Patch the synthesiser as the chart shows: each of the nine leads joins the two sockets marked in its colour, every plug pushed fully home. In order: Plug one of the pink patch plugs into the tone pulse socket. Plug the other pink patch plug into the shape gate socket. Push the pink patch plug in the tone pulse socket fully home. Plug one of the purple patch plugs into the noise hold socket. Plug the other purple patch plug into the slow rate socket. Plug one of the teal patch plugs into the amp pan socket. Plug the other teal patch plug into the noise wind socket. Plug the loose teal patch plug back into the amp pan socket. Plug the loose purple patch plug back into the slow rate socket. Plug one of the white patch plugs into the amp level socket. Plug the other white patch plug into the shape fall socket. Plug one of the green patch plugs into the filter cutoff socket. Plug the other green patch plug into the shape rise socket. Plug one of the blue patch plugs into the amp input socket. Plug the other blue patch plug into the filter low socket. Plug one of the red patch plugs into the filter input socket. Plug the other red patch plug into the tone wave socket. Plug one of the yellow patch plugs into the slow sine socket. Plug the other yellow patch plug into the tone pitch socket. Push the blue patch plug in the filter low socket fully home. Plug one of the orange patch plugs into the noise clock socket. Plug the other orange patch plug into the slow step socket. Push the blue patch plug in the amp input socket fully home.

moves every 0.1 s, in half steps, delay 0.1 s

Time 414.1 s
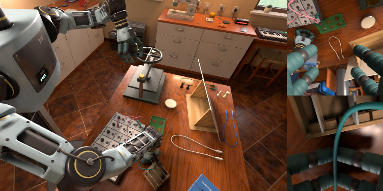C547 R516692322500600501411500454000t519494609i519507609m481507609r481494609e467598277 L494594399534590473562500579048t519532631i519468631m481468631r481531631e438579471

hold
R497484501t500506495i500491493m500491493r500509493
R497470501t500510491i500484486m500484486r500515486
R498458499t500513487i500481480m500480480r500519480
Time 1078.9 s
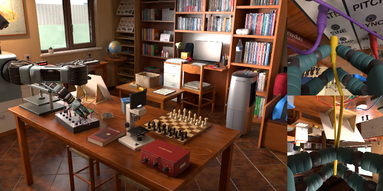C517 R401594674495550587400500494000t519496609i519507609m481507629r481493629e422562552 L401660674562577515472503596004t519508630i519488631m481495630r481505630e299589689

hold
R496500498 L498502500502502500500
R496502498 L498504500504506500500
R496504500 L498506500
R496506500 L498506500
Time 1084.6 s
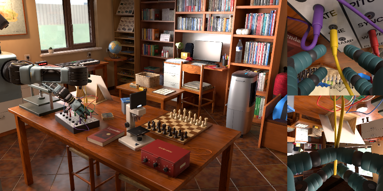C517 R402599674495550587400500494000t519496609i519507609m481507629r481493629e422563553 L401661675562577515477500597020t519517631i519482631m481482631r481518631e300588689

Lt500495500i500505500m500505500r500495500
Lt500495500i500505500m500505500r500495500
Lt500495500i500505500m500505500
Lt500495500i500505500m500505500r500495500
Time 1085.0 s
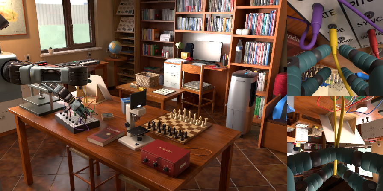C517 R402599674495550587400500494000t519496609i519507609m481507629r481493629e422563553 L401661675563576516476500597008t519511631i519487631m481488631r481512631e300589689

Lt500495500i500501500m500505500r500495500
L498498498t500500499m500505500r500495500
L498498496t500501499i500500499m500505500r500495500
L498500496m500505500r500495500
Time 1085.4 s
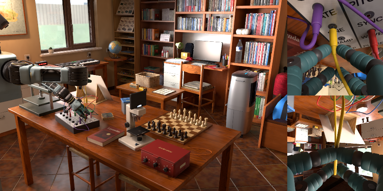C517 R402599674495550587400500494000t519496609i519507609m481507629r481493629e422563553 L401661675563576516476500597006t519509631i519487632m481493631r481507631e300589689

L498504496m500506500r500494500
L498508498m500507499r500493499
L498512500t500489496i500517493m500519490r500482490
L496514502t500484492i500525487m500526483r500474483
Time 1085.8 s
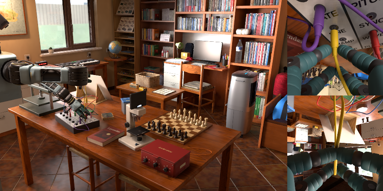C517 R402599674495550587400500494000t519496609i519507609m481507629r481493629e422563553 L402662674563576516476500597006t519510631i519488631m481494633r481506633e300589689

L496516502t500484492i500525487m500526483r500474483
L496518502t500484492i500525486m500527482r500473482
L498518502t500487494i500522489m500523486r500477486
Lt501486494i500523489m500524485r500476485
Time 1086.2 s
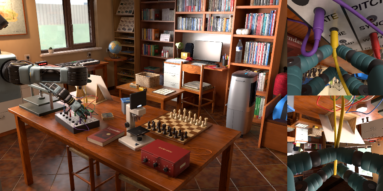C517 R401599674495550587400500494000t519496609i519507609m481507629r481493629e422563553 L401663674563576516476500597003t518508630i519489630m481495632r481505632e300590688

Lt501485493i500524488m500525484r500475484
L498510502500500500500t501486493i500523488
Lm500524485r500476485
hold
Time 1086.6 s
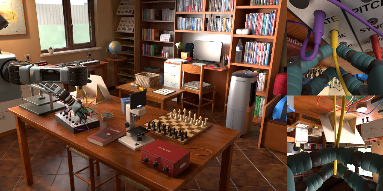C517 R401599674495550587400500494000t519496609i519507609m481507629r481493629e422563553 L401664674563576515476500597003t518508630i519489630m481495632r481505632e301590688

hold
L498504504
L498502504
L498498504
L498496502
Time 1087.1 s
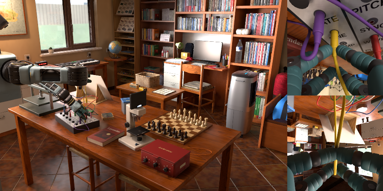C517 R401599674495550587400500494000t519496609i519507609m481507629r481493629e422563553 L401663674562577515476500597002t519508630i519489630m481495632r481505632e300590688

L498496502
Lt500486493i500524487m500525484r500475484
L496496502t500485493i500525487m500527483r500474483
Li500526486m500528482r500473482
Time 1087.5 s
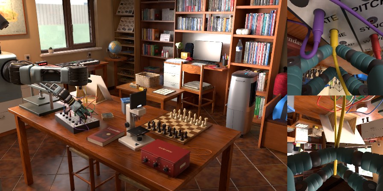C517 R402599674495550587400500494000t519496609i519507609m481507629r481493629e422563553 L402663674562577515476500597002t519507630i519489630m481495632r481505632e300590688

Lt499484492i500527485m500529481r500472481
Lt499484491i500529483m500530480r500471480
L498498500t500492496i500515493m500516491r500484491
L498500502t501500500i500499500m500499500r500501500
L500502502t500502500i500498500m500498500r500502500
L500504500t500504500i500496500m500496500r500504500
L498502500t500511500i500491500m500487499r500513499
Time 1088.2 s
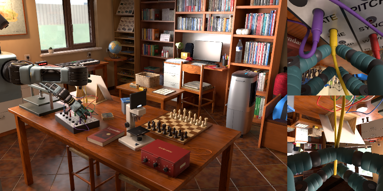C517 R402599674495550587400500494000t519496609i519507609m481507629r481493629e422563553 L401663675563576515476500597005t519508630i519487631m481493632r481507632e300590688

L496496500t500524501i500476499m500476499r500524499
R502500502 L492476498t500520501i500478500m500478499r500522499e498484510
R506502504 L488454498i500489500e491470520
R514506507 L484432495i500499500e489462526
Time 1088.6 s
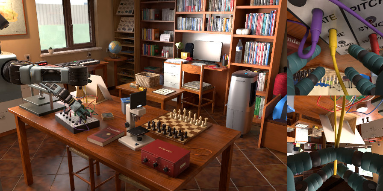C517 R402599674495550587400500494000t519496609i519507609m481507629r481493629e422563553 L401663675563576516476500597043t519528631i519469631m481474632r481526632e300590688

R522510511500502500500 L482418495e485460527
R525510513 L472412493e475456531
R527510515 L452414488e463456534
R521506513 L432420489500502500500
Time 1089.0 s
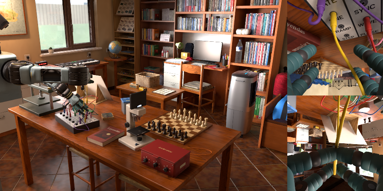C517 R405601676495550587400500495000t519496609i519507609m481507629r481493629e422563554 L399650674563576516476500597049t519532631i519467631m481468631r481532631e297583693

R516504511 L418428493500504500500
R498498508 L427442519500510500500
R472490503 L449462560500520502500
R452484500 L474476593500528502500e443452524
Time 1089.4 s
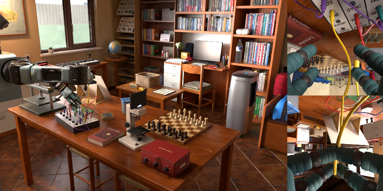C517 R409602678496550587400500495000t519496609i519507609m481507629r481493629e422563556 L387638673563576515478500598048t519532631i519468631m481467631r481532631e286577700

R446484498 L488484606500530500500e453452518
R456488498 L494484586500524498500
R472492499 L496488552
R486496497
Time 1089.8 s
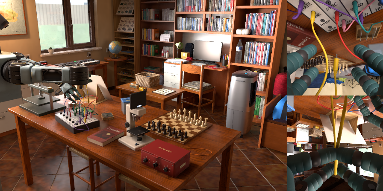C517 R401600678496550586400500495000t519496609i519507609m481507629r481493629e422564557 L384635689564576505493500600048t519532631i519468631m481467631r481532631e277569703

hold
hold
R498498498
hold
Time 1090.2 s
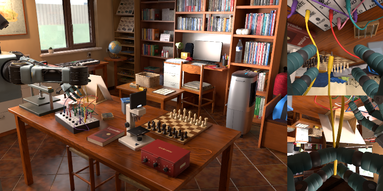C517 R400599678496550587400500495000t519496609i519507609m481507629r481493629e422564557 L384634691565576503496500600048t519532631i519468631m481467631r481532631e276568703

hold
R496498498 L498500498
R494498498 L498500496
hold
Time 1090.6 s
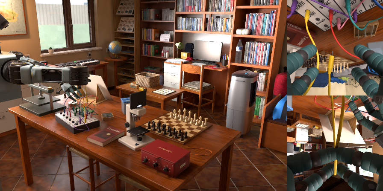C517 R400599678496550587400500495000t519496609i519507609m481507629r481493629e422564557 L384634691565576503496500600048t519532631i519468631m481467631r481532631e277568703

hold
hold
hold
hold
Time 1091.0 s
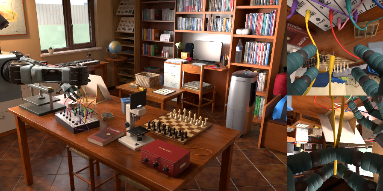C517 R399599678496550587400500495000t519496609i519507609m481507629r481493629e422564557 L384634691565576503496500600048t519532631i519468631m481467631r481532631e277568703

hold
hold
hold
hold
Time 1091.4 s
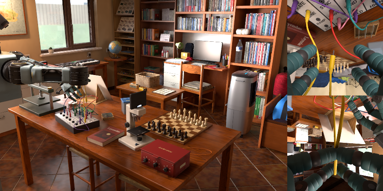C517 R399599678496550587400500495000t519496609i519507609m481507629r481493629e422564557 L384634691565576503496500600048t519532631i519468631m481467631r481532631e277568703

hold
L520498493510500502500t500490500i500510500m500511500r500490500
L543496488520500503500t500492499i500512498m500512498r500488498
L559496486522500501500t500497500i500504500m500504500r500496500
L563496489516500501500t500498500i500502500m500502500r500498500
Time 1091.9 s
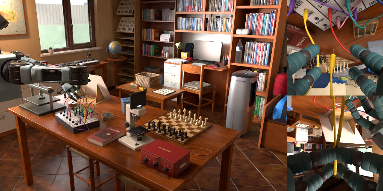C517 R399599678496550587400500495000t519496609i519507609m481507629r481493629e422564557 L387634691564577506496495600035t519526631i519474631m481474631r481526631e280569703

L560498494t500487497i500518495m500518495r500482495
L556498498t500496500i500502500m500502500r500497500
L548498500t500491498i500514496m500515496r500486496e551500480
L536496499502500498500t500504502i500493502m500493502r500507502
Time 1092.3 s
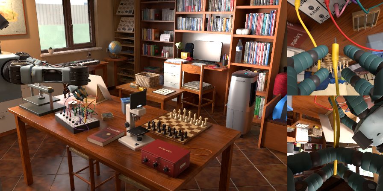C517 R399599678496550587400500495000t519496609i519507609m481507629r481493629e422564557 L397634690563577511496489599017t519518629i519485629m481485629r481515629e291570699

L522496499i500494502
hold
Lm500496501
hold
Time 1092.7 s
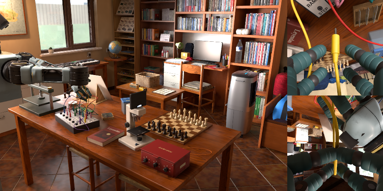C517 R399599678496550587400500495000t519496609i519507609m481507629r481493629e422564557 L403634690564576512496488599025t519521631i519480631m481480631r481521630e295569698

hold
L494498500
L490498502
hold
hold
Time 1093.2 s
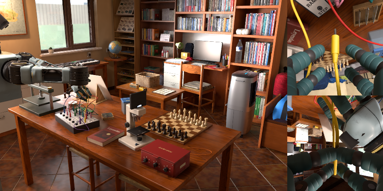C517 R399599678496550587400500495000t519496609i519507609m481507629r481493629e422564557 L402634690564576512496488599027t519521631i519478631m481478631r481522631e295569698

hold
hold
L500500498
L502500498
hold
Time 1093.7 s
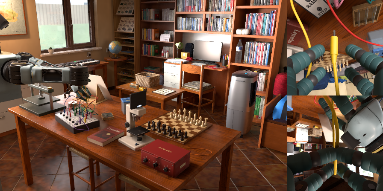C517 R399599678496550587400500495000t519496609i519507609m481507629r481493629e422564557 L402634690564576512496488599027t519521631i519478631m481478631r481522631e294569698

hold
hold
Lt500495500i500505500m500505500r500496500
hold
Lt500494500i500505500r500496500
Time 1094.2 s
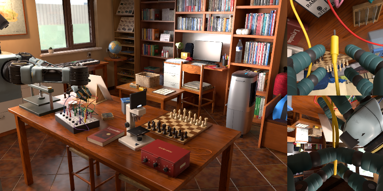C517 R399599678496550587400500495000t519496609i519507609m481507629r481493629e422564557 L402634690564576512496488599022t519519631i519480631m481480631r481521631e295570698

Lt500494500i500505500m500505500r500496500
Lt500494500i500505500m500505500r500496500
Lt500494500i500505500r500496500
Lt500494500i500505500m500505500r500496500
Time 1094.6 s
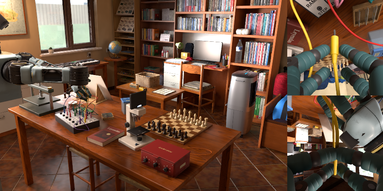C517 R399599678496550587400500495000t519496609i519507609m481507629r481493629e422564557 L402634690564576512496488599010t519512631i519486631m481486631r481516631e295570698

Lt500499499i500500499m500505500r500496500
Li500500499r500496500
Lm500505500r500496500
Lm500505500r500496500
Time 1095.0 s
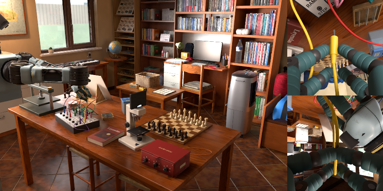C517 R399599678496550587400500495000t519496609i519507609m481507629r481493629e422564557 L402634690564576512496488599009t519511631i519485631m481491631r481511631e295570698

Lm500505500r500496500
Lt499500500m500505500r500496500
Lm500505500r500496500
Lm500505500r500495500
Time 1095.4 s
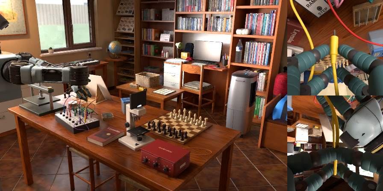C517 R399599678496550587400500495000t519496609i519507609m481507629r481493629e422564557 L402634690564576512496488599009t519511631i519485631m481495632r481509631e295570698

Lr500494499
Lr500493499
hold
Lt501494498i500509497m500514493r500488494
Lt501488495i500518492m500523487r500479488
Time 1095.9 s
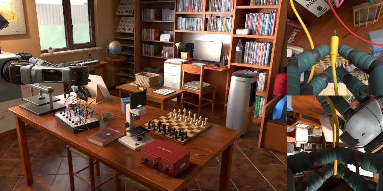C517 R399599678496550587400500495000t519496609i519507609m481507629r481493629e422564557 L402634690564576512496488599009t518511631i519485631m481495633r481507633e295570698

Lt500484492i500524488m500529482r500473483
Lr500474484
Lt500486493
hold
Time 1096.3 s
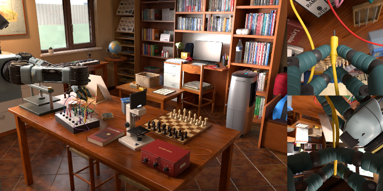C517 R399599678496550587400500495000t519496609i519507609m481507629r481493629e422564557 L402634690564576512496488599005t518509630i519488630m481496633r481506632e295570698

hold
hold
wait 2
L496498498
R496498498 L496498496
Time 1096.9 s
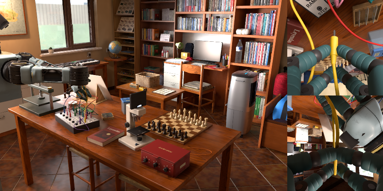C517 R399599678496550587400500495000t519496609i519507609m481507629r481493629e422564557 L402634690564576512496488599005t519509630i519488630m481496633r481506632e295570698

R490500494 L490500492498500500500
R469510477 L469504477494498500500
R446520460 L446508460488498500500
R424534443 L424516443482498499500e443512520
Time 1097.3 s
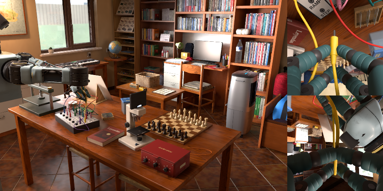C517 R397600676496550587400500495000t519496609i519507609m481507629r481493629e422565556 L400634688564576511495490599005t519509630i519488630m481496633r481506632e294570698

R416542439 L417524437480500497500e439518518
R432554451 L430546449484500499500e454526510
R455568468 L455566466490500500500e478538499
R479578485500500500500 L479584483e494546492
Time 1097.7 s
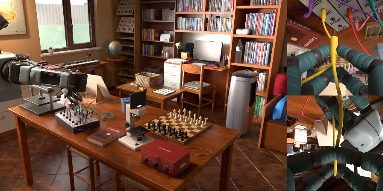C517 R385608667496550587400500495000t519496609i519507609m481507629r481493629e421571552 L388639679565576504494499600005t519509630i519488630m481496633r481506632e284573701

R490584492 L492592492e507550486
R496580496 L494586498e509548484
R494568496 L494574498e507542484
R496552496 L492556498e504532488
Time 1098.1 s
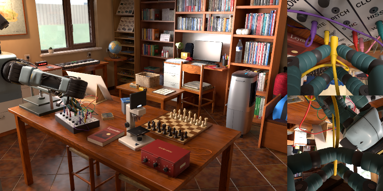C517 R383621666496550587400500495000t519496609i519507609m481507629r481493629e420578551 L386654677564576503495501600005t519509630i519488630m481496633r481506632e284581699

R496536498 L494538498
R498520498 L496520500
hold
L498502500
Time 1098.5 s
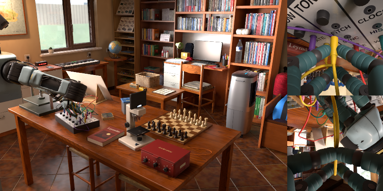C517 R383627666496550587400500495000t519496609i519507609m481507629r481493629e419582552 L386660677564576503495501600005t519509630i519488630m481496633r481506632e285585698

hold
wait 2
R498502500 L500502502498498498500
R498504500 L500504504496496496500
R498506500 L500506504496496496500
